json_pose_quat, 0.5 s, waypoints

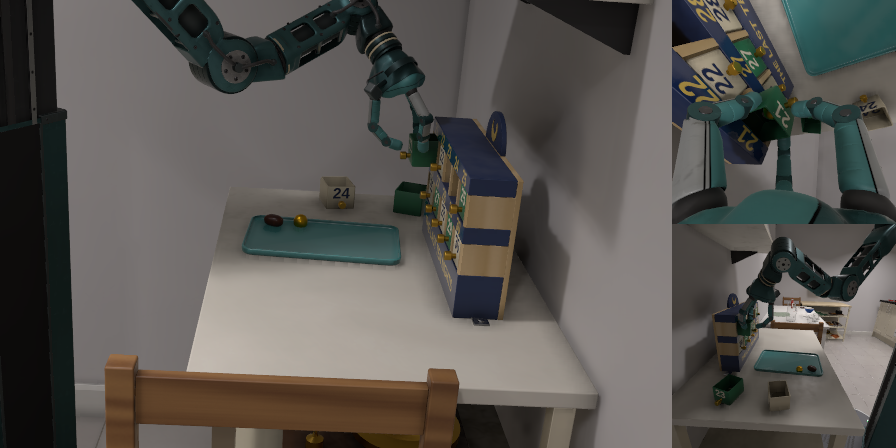R 423 432 180, 26 15 -95, -86 48 -16, 48, tips 0 -38 152, 16 10 147, -34 19 152. Base. Camera 1025 -971 583, -43 83 -35, 87 48 7
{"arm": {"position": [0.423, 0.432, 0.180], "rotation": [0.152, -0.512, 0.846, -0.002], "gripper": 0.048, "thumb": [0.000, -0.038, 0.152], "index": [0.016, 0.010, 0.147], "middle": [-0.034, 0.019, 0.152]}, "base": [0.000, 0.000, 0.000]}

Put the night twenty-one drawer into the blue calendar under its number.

{"arm": {"position": [0.432, 0.437, 0.182], "rotation": [0.141, -0.512, 0.847, 0.000], "gripper": 0.033, "thumb": [0.000, -0.024, 0.148], "index": [0.017, 0.009, 0.147], "middle": [-0.015, 0.010, 0.146]}}
